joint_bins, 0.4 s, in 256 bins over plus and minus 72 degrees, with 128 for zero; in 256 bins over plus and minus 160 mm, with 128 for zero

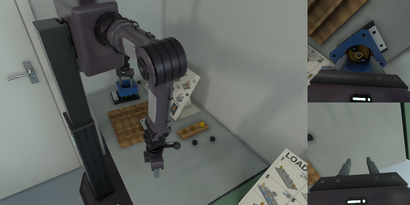R joints 40 104 -126 120 -6 -19 -72, 66 -425 835, 0 0 -100, -41 -91 0, 48. L joints -34 -1 2 121 -1 -88 35, 276 229 847, -1 0 -100, -59 81 0, 70. Torso joints 854. Base. Camera -214 -849 1590, 44 66 -61, 83 -56 -2

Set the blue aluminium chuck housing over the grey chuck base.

128 128 128 129 128 128 128 111 127 128 129 127 128 131 128 208 127 128 128 128
